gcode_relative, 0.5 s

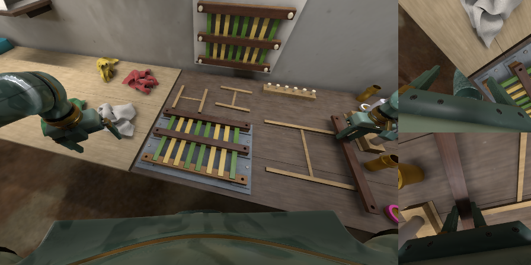R 415 -620 42, 0 1 -100, 27 96 1, 29. L 376 323 128, 0 0 -100, 39 -92 0, 110. Base. Camera 153 -3 518, 54 -2 -84, -3 -100 0

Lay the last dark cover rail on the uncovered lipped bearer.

T1 G91 G1 X40.5 Y90.3 Z62.3 A-0.1 B-0.3 C-16.0 S0.3
